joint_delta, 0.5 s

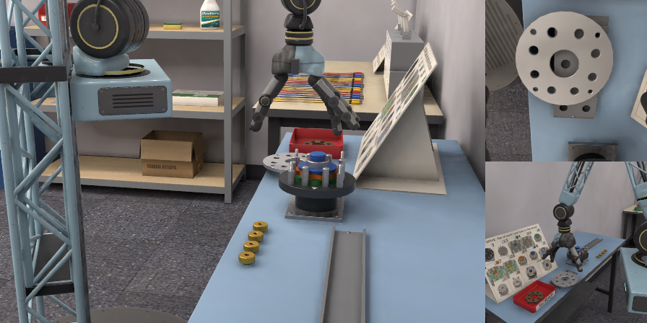R joints 25 16 9 140 -6 24 13, 448 -117 110, 0 0 -100, 91 -41 0, 152, tips 0 -92 176, 30 125 157, 0 90 178, -30 125 157. Torso joints 484. Camera 21 -1410 426, 22 93 -28, 97 -23 0

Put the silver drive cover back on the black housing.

R471564485511450423563500t500500500i500499500m500500500r500500500 T501
